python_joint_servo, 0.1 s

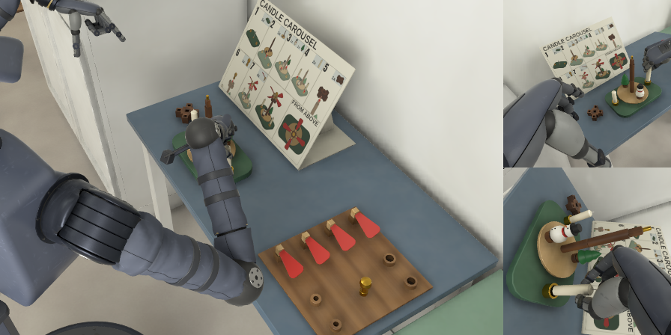R joints 30 31 -29 123 26 -83 -10, 540 -167 860, 38 -27 -89, 70 71 8, 5, tips 15 31 124, 16 57 125, 7 45 63, -10 42 56, -22 42 51. L joints 65 50 -36 90 102 -79 -3, 559 212 1029, -15 -40 -90, -74 66 -17, 72, tips 15 12 123, 15 -105 124, 6 -44 74, -10 -40 66, -21 -39 60. Torso joints 595. Base. Camera -324 -739 1838, 61 36 -71, 50 -87 -1
right.servo_j([0.516, 0.549, -0.500, 2.148, 0.462, -1.450, -0.173])
right.gripper.move(0.005)
right.move_thumb(0.015, 0.031, 0.124)
right.move_index(0.016, 0.057, 0.125)
right.move_middle(0.007, 0.045, 0.063)
right.move_ring(-0.010, 0.042, 0.056)
right.move_little(-0.022, 0.042, 0.051)
left.servo_j([1.128, 0.879, -0.633, 1.575, 1.773, -1.383, -0.045])
left.gripper.move(0.072)
left.move_thumb(0.015, 0.012, 0.123)
left.move_index(0.015, -0.105, 0.124)
left.move_middle(0.006, -0.044, 0.074)
left.move_ring(-0.010, -0.040, 0.066)
left.move_little(-0.021, -0.039, 0.060)
torso.move(0.595)
base.move(0.000, 0.000, 0.000)

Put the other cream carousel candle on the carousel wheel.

right.servo_j([0.508, 0.550, -0.505, 2.140, 0.457, -1.439, -0.176])
right.gripper.move(0.000)
right.move_thumb(0.016, 0.042, 0.121)
right.move_index(0.018, 0.046, 0.121)
right.move_ring(-0.010, 0.042, 0.057)
left.move_index(0.015, -0.106, 0.124)
